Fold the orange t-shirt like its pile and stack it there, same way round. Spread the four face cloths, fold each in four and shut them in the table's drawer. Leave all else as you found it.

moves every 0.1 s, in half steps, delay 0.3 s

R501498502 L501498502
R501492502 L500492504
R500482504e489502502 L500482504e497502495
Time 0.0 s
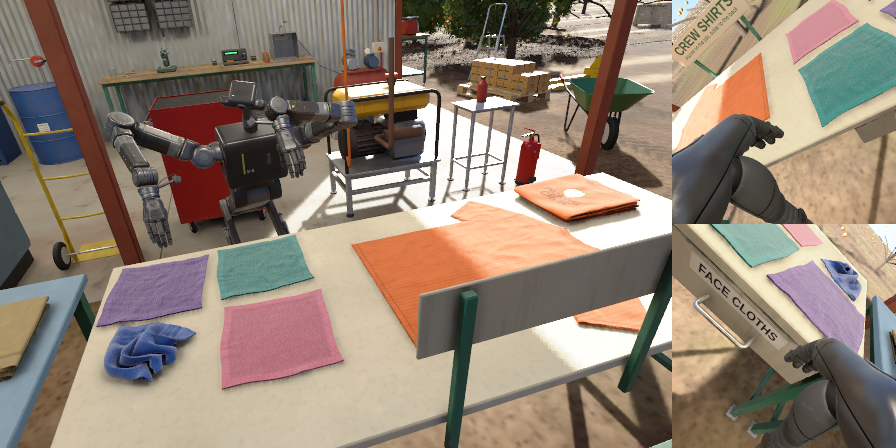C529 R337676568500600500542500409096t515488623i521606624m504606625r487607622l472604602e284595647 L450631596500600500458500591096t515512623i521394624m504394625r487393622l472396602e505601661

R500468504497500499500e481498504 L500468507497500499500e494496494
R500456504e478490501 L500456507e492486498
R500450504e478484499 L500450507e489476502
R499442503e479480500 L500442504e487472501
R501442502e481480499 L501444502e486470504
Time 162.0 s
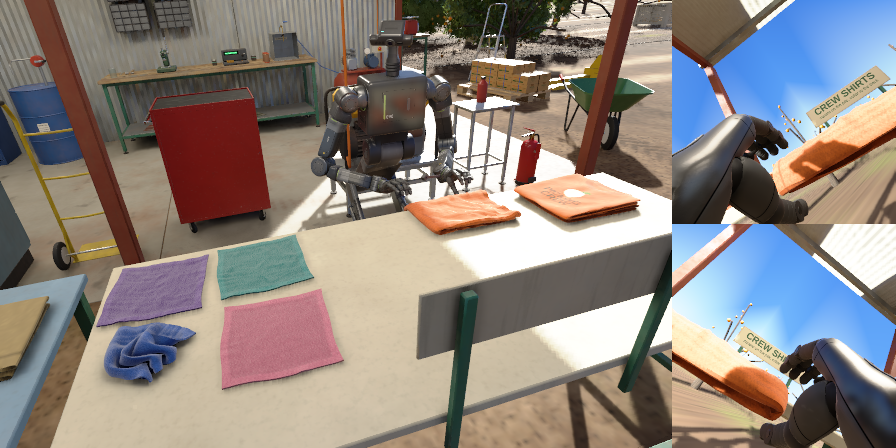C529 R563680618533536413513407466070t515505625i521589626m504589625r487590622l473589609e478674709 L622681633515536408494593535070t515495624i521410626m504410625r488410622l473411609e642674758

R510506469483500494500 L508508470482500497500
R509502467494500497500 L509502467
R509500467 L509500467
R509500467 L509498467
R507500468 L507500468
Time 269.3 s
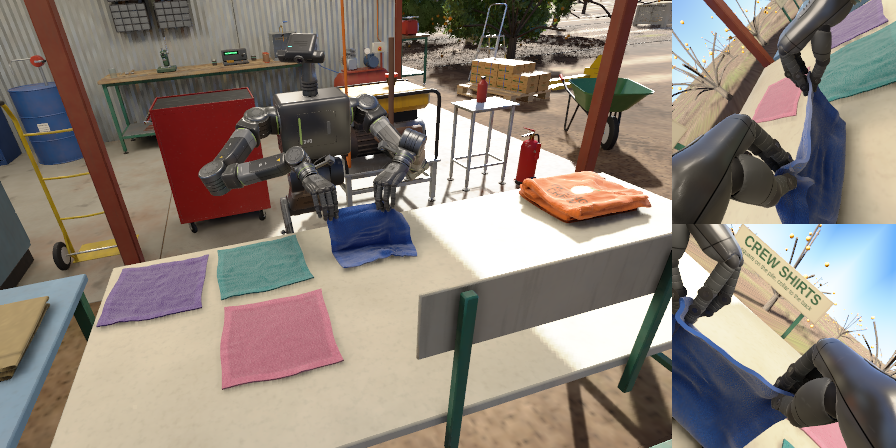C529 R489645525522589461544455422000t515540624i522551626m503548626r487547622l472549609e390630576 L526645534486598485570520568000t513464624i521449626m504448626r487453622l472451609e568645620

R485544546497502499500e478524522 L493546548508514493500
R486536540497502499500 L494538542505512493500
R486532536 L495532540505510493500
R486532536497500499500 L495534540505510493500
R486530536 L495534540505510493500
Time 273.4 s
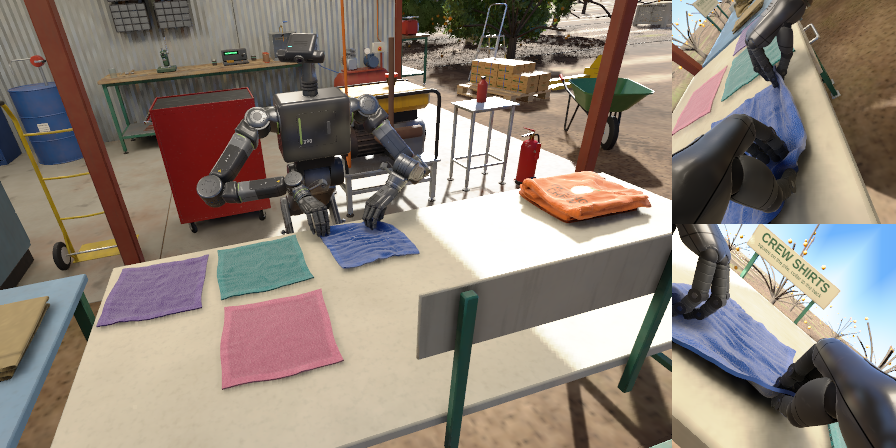C529 R481674553524587457542450424000t515540624i522551626m503548626r487547622l472549609e379647592 L526675566494600497588507548010t518457618i520437623m504427623r488421622l473419609e575658643

L508498507501500502500t499506502r500507500l500506500
L508498507499500503500t499505501m500502500l500504500
L510498506t499504501i500501500
L510498506r500502500l500502500
L507498505t500503501
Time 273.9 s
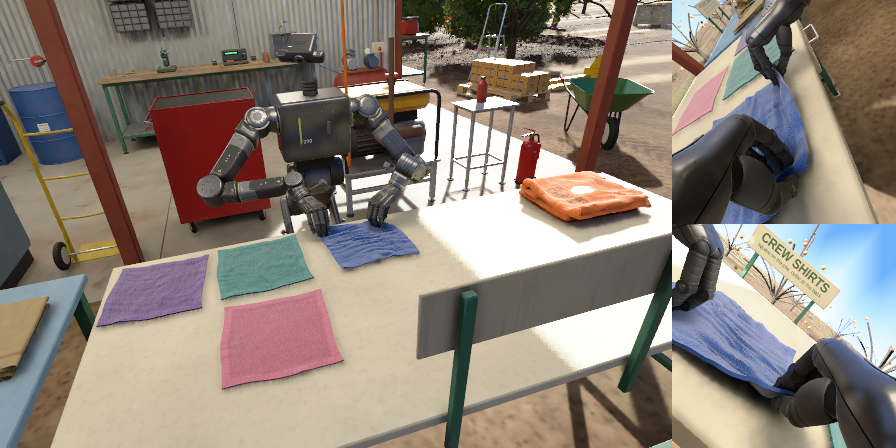C529 R481674553524587457542450424000t515540624i522551626m503548626r487547622l472549609e379647592 L528675567493600496588508548014t516467622i521439625m504436624r488440622l472438610e577658645

Lt500502501i500501500m500501501
hold
Lt500505501i500490501m500492501r500491499l499488500
Lt500510501i500483500m500485500r500486500l500483500
Lt500515500i500475499m500478499r500481500l500479500
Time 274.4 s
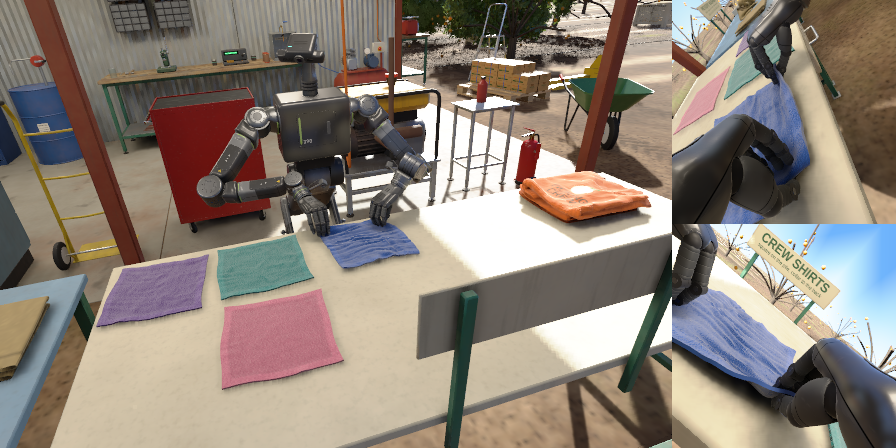C529 R481674553524587456542450424000t515540624i522551626m503548626r487547622l472549609e379647592 L530675568493600496588509548019t515472624i521439625m504437625r488443622l472441610e578658647

L498498501t500516500i500474498m500475498r500480500l501481500
R501498502 L497500499i501479497m500487499r500484500
Li500496500m500498500
Li500506501m500505501l500499499
Li500509502
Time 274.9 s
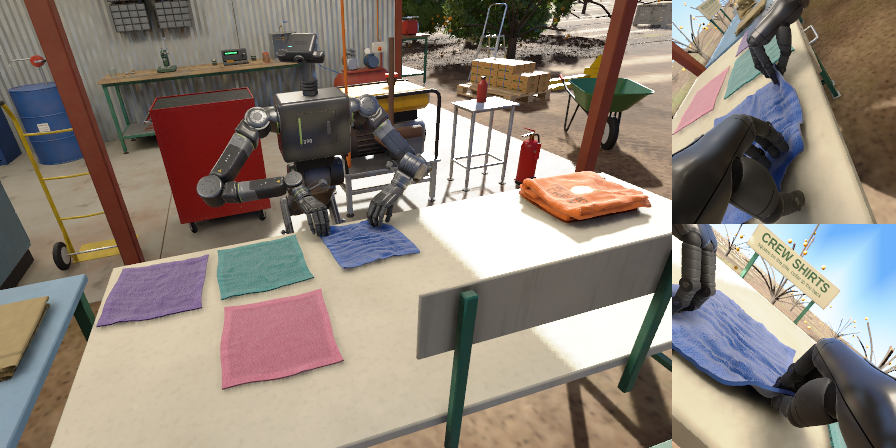C529 R481674553524587456542450424000t515540624i522551626m503548626r487547622l472549609e379647592 L530675568493600496588508548062t515488625i521410624m504411625r488421622l472415610e578658647

Li500506501
R501498502 Ll500499500
Ll500499500
hold
Ll500498499
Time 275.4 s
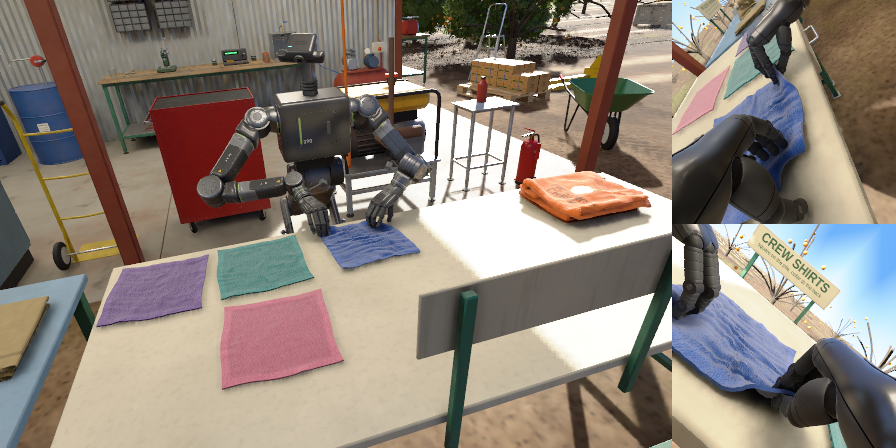C529 R481674553524587456542450424000t515540624i522551626m503548626r487547622l472549609e379647592 L530675568493600496588508548063t515492625i521414625m504414625r488414622l473415610e577658646

L499498503501500497500
L498498501506500490500
L497498499510500481500l500499500
L496498498512500477500l499499500
L500500500510500481500
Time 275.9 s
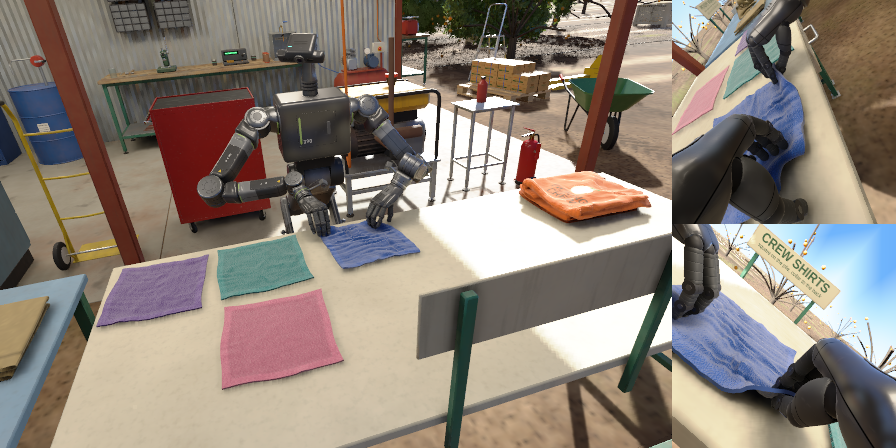C529 R481674553524587456542450424000t515540624i522551626m503548626r487547622l472549609e379647592 L530675568495600497588506548062t515492625i521414625m504414625r488414622l474416611e577658645

L510502506507500489500l499498499
L521502509
L528504512
L529504511l500499500
L529504511m500501501l500499500
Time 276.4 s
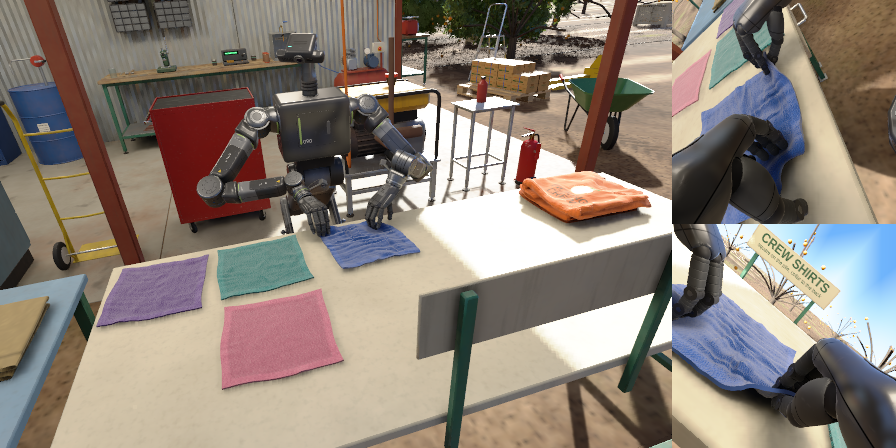C529 R481674553524587456542450424000t515540624i522551626m503548626r487547622l472549609e379647592 L531674568507600504588492547063t515492625i521414625m504414625r488414622l473416611e578655641

L529504511
L529504511i500504501l500498499
L529506511501500497500i500506501m499503500
L532506512m499505500
L532506512i500509500m499506500l500499500
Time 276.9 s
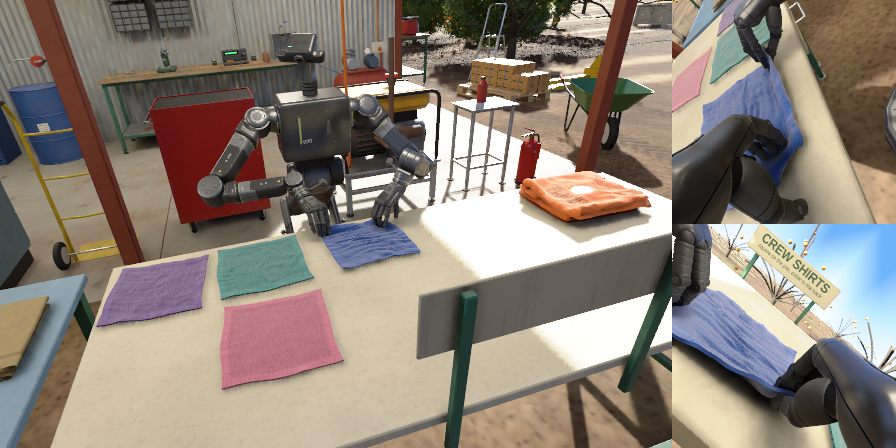C529 R482674553525587457543450425000t515540624i522551626m503548626r487547622l472549609e379647592 L537674570507600504588492547066t515492625i521411625m505411626r488414622l473416611e580654643

L535506512i500511500m499507499l498494498
L529506511i499511500
Li499510500m500508499
Li499508500l500499500
hold
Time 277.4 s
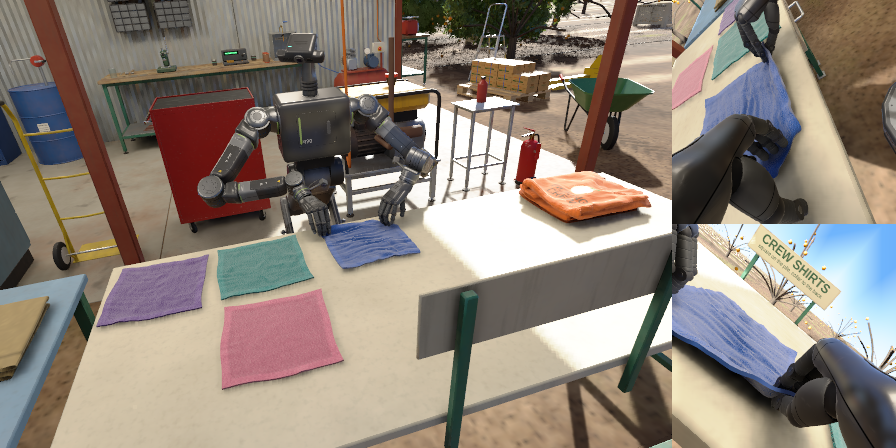C529 R482674554525587457543450425000t515540624i522551626m503548626r487547622l472549609e380647592 L543674572507600503588493547064t515492625i521414625m503412625r488414622l473415610e584652648

Li500502500
Ll499498499
R496498500501500502500t505533483i497482491m502493495r499505500l499505501 Li500498500
R495496503505500504500t502506496i499502499m501511500r499518502l497515502 Li500497500m501504501
R495496503507500505500t500482501i499519501m501523500r498528502l499524501 Li500497500l500499499
R496496505508500507500t500475501i499522500r501519500l501524499 Li500496500l500499500
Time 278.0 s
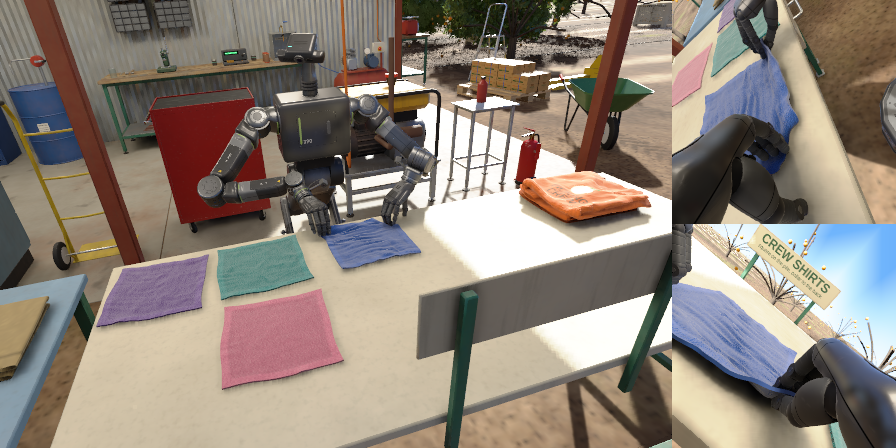C529 R482674553525587457543450424000t515540624i522551626m503548626r487547622l472549609e379647592 L544674573507600503588492547059t515492625i521420625m503415625r488414622l473415610e584652648

R498496504508500507500t500473501i498522498m501516499l503515498 Ll500499500
R499496505509500504500t500488499i499511498m500509499r501505498 Li500496500l499494498
R499500505509500504500t500492499i500503499 Li500495500m500502500
R498500508510500506500m500502500l500501500 Ll500498499
R495498512511500507500t499495501 Li500495500m500501500l500499500
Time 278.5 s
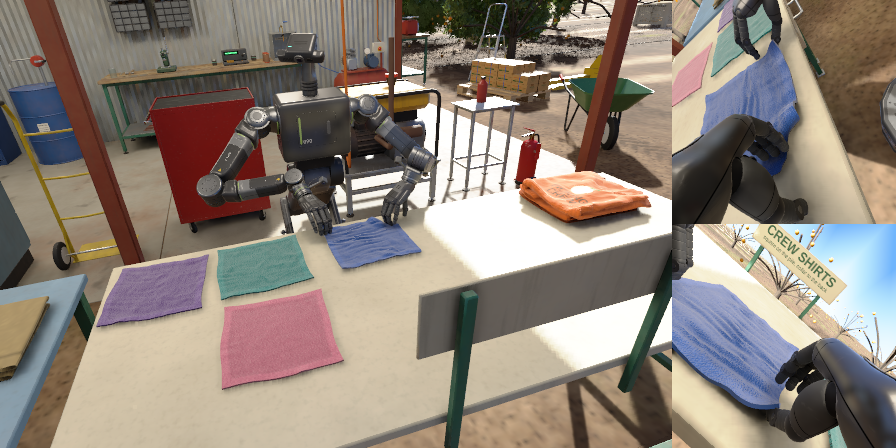C529 R481673554521590462544457422037t515521624i521575625m504572625r487572623l472576610e380645590 L545674573507600503588492547060t515492625i521418625m504416625r488414622l473416611e584652648

R491500517517500509500t499496501 Li501495499l500499500
R489500520519500510500 Lm500501500l499499499
R488500523520500511500 Li501495499m500501500l499498499
R488500523520500511500 Li500496500l499497499
R488500523520500511500t500502500e507484484 Lm500500501
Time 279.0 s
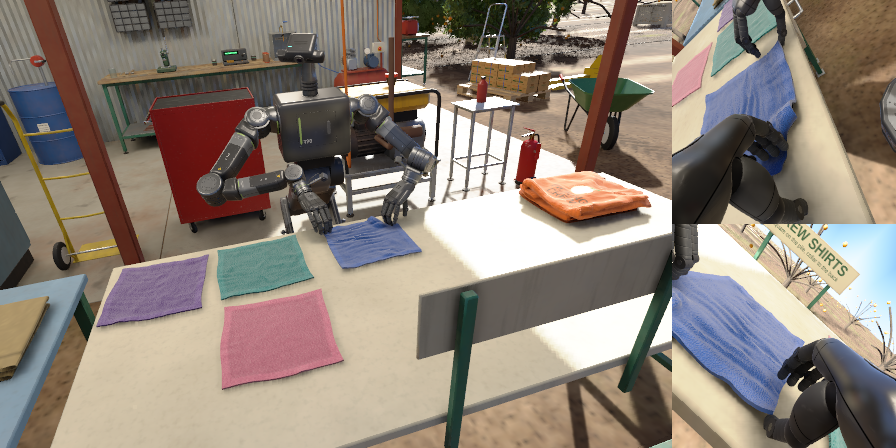C529 R479674557516595473547469417044t515517624i521575625m504575625r487576622l472578609e381643588 L545674573507600503588492547061t515492625i521415625m504416625r488414622l474415610e584652648

R488500523520500511500t500503500
R488500523519500512500 Lm500500501
R493498516514500508500t500502500 Li500497501
Li500498501m500499501
hold
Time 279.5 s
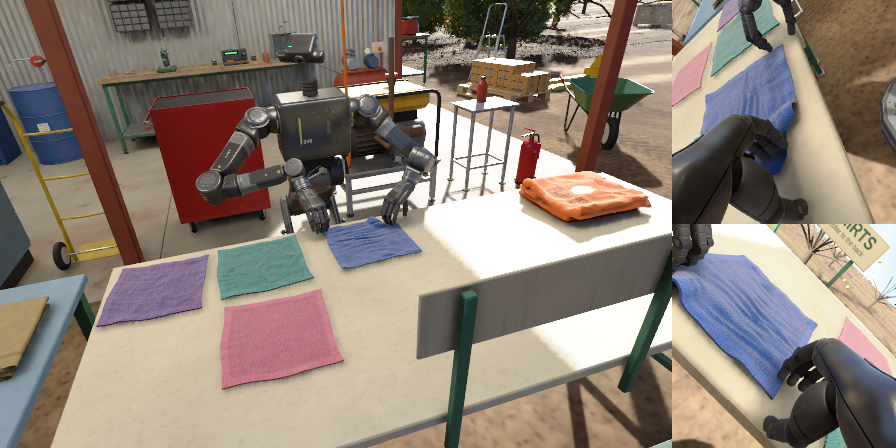C529 R476674563507599488549486414044t515516624i521575625m504575625r487576622l472578609e382640586 L545674573507600503588492547062t515492625i521414625m504415625r488414622l472412609e584652648

Lm500499500
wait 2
R498484504t500498500i500502500m500502500r500502500l500502500 L499490503500496500500t500503500i500496500m500497501r500497500l500497499
R497470506t500492500i500508500m500508500r500508500l501506500 L499472503499492503500t500505500i500493499m500493501r500494500l500495499
R496458509t500487500i500513500m500513500r500513500l501510500 L501460502498490504500t500505500i500492499m500492500r500495500
R498458508t500487500i500513500m500513500r500513500l501510499 L500454500498488504500i500498500m500496500
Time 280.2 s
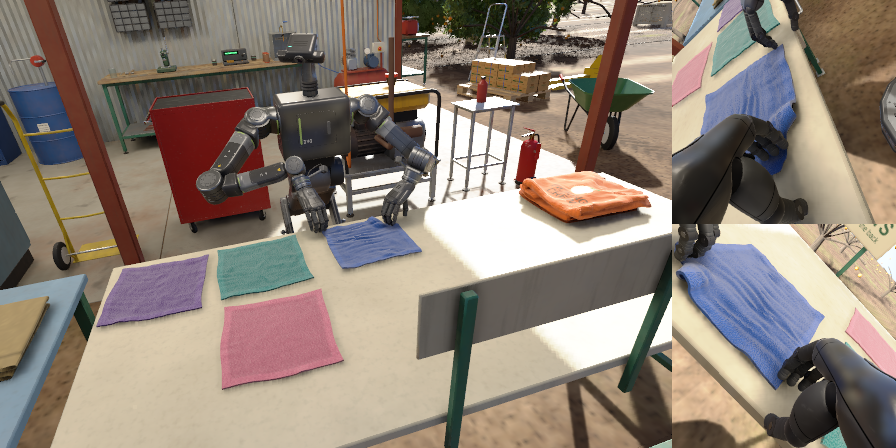C529 R475674565503600494549493413042t515518624i521575625m504575625r487576622l472578609e383639585 L545674573507600503588492547062t515492625i521414626m504415625r488414622l472412609e585652648

R502456496500502500500 L497454495498478504500i500501500m500500499
R506456483l500503499 L494452490497468502500i500503501
R507456473501504502500 L494454485498462501500i500502500
R507454473e517470477 L493452483498462501500
R507454473503502501500 L491454484498462501500
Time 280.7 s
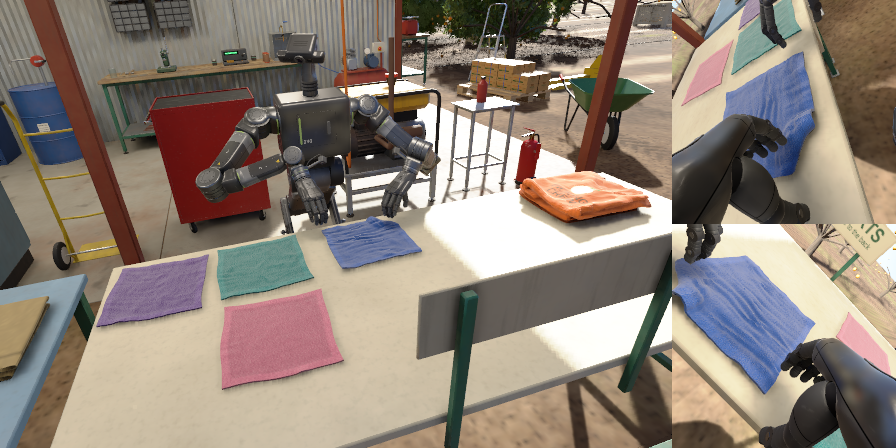C529 R475664565503600494548493413072t515503624i521590625m504590625r487591622l473590609e385636581 L544664572504600502579495561073t515497625i521408625m504409625r487409622l472407608e586650647

R507454473503502501500 L491454484497460502500
R507454473503504501500 L492454486497460502500
R508454474 L494454485497462502500
R507452473500504500500 L492454486498462501500
R507454473500504500500 L491454484498462501500
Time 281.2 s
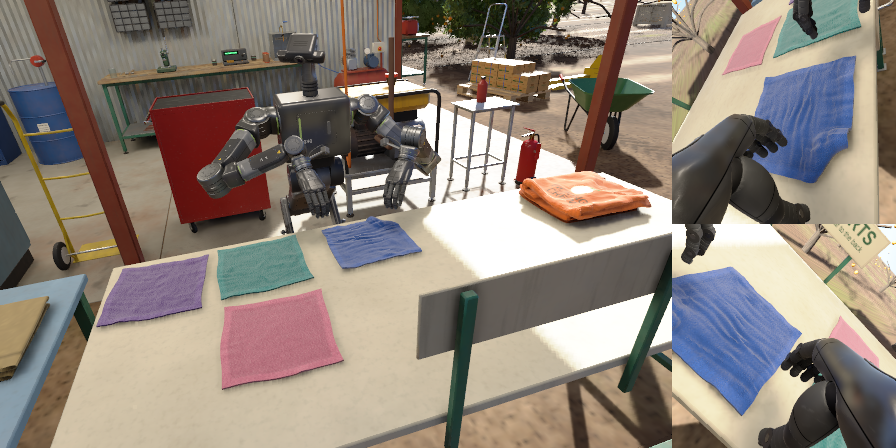C529 R477654559502600496546495412073t515503624i521591625m504591625r487591622l473591608e388630577 L543654568502600502557497582073t515497625i521409625m504409625r487409622l472407608e585649643

R507454473 L491454484497460499500
R507454473501502502500 L492454486497460499500
R507454473501504502500 L492454486498460501500e490472462
R507454473 L494454485497462502500e500460463
R508454474502504499500 L493454483497462502500e505452465
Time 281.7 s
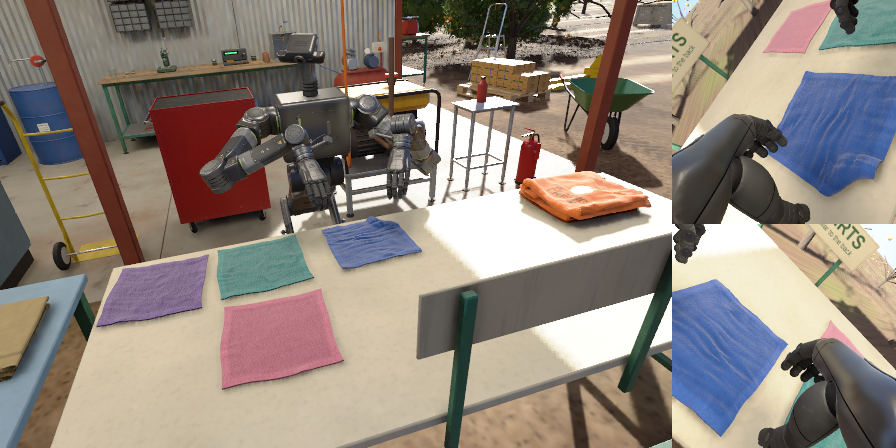C529 R480642551501600497544496410073t515503624i521591625m504591625r487591622l473591608e394623572 L541642563501600500523500597073t515497625i521409625m504409625r487409622l472407608e582645633

R507458475 L492458486498464501500e503450466
R504470484500502500500 L495470491498476501500e500466477
hold
hold
R499498503500500500500 L499498503
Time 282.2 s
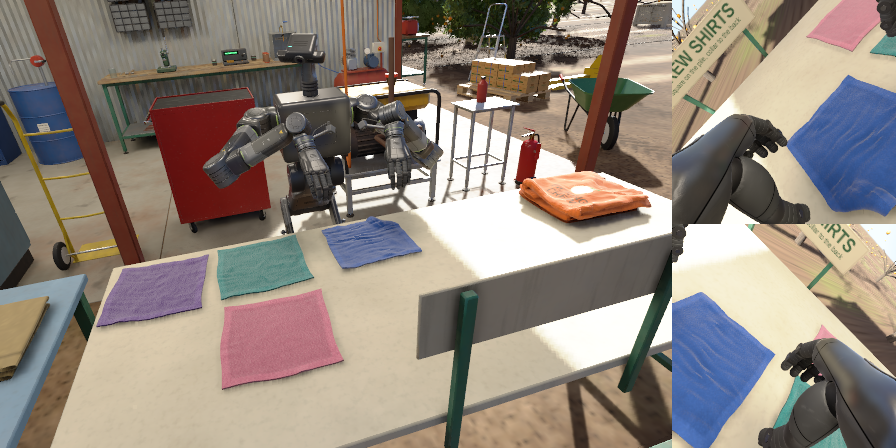C529 R481632545501600498541498409073t515503624i521591625m504591625r487591622l473591608e398618570 L540632559500600498494502600073t515497625i521409625m504409625r487409622l472407608e582636626

hold
R503516505497496499500 L492516502497504499500e508504514
R510550513494490497500 L483550503493510500500e513524534
R515580519490484494500 L476580502488516500500e513546550
R517590522489482493500 L472590504487518501500
R517590522488482491500 L471590503485518502500
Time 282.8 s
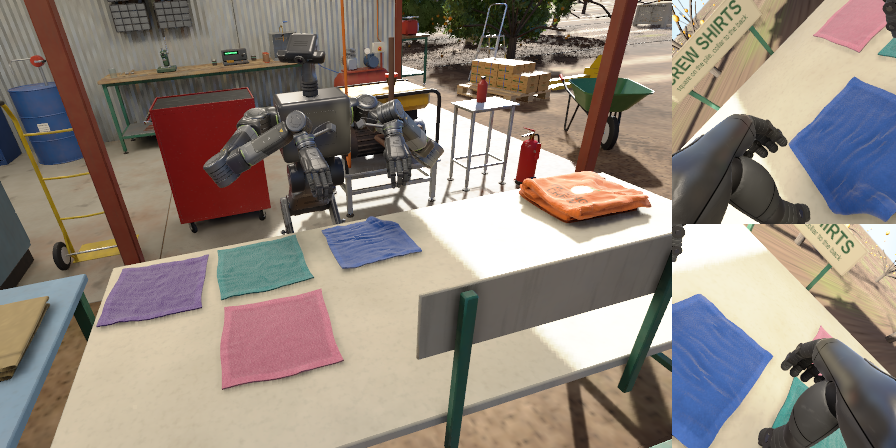C529 R482634545501600497543497410073t515503624i521591625m504591625r487591622l473591608e398619570 L539634559500600497494503600073t515497625i521409625m504409625r487409622l472407608e584636628

R516590521486482492500 L471588503485518502500
R516588521486482492500e476548530 L471588503485518502500
R518588520489482493500e479544531 L471588503487518501500
R514574517492486493500e484538528 L479576503488514500500
R508546509e492524518 L488546503
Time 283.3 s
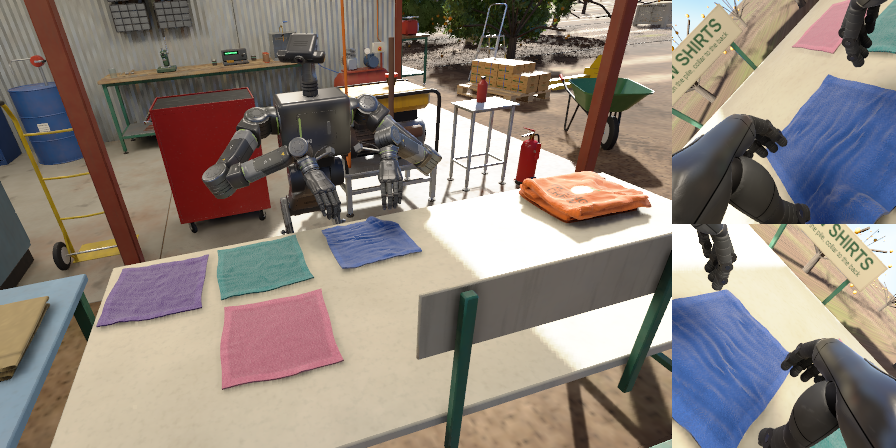C529 R486654549508599489554486417073t515503624i521591625m504591625r487591622l473591608e393631576 L533654559498599487507514599073t515497625i521409625m504409625r487409622l472407608e584647639

R499524503 L497522502
R498516501 L498514501
R498516501 L500514500
R500514500 L498514501
R500514500 L499514503
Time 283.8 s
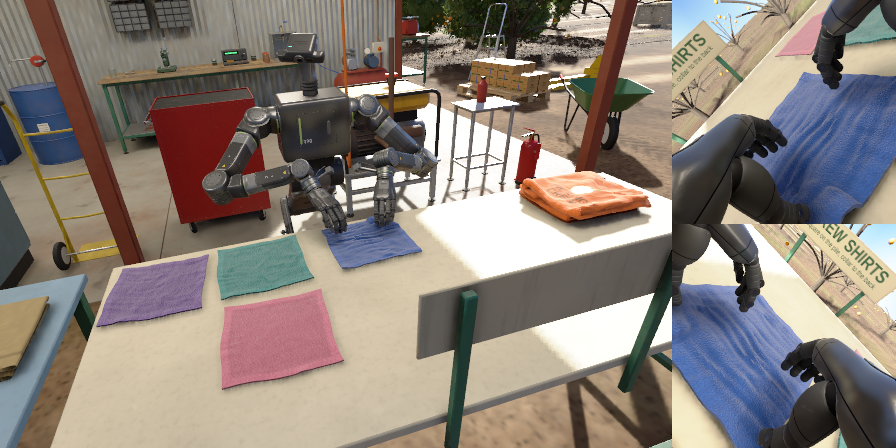C529 R489670551513598484561479423073t515503624i521591625m504591625r487591622l473591608e389639581 L529670559497598479516521596073t515497625i521409625m504409625r487409622l472407608e583654648

R499516503 L499516503
R499512503 L501512502
hold
Rt501499500
L500508500
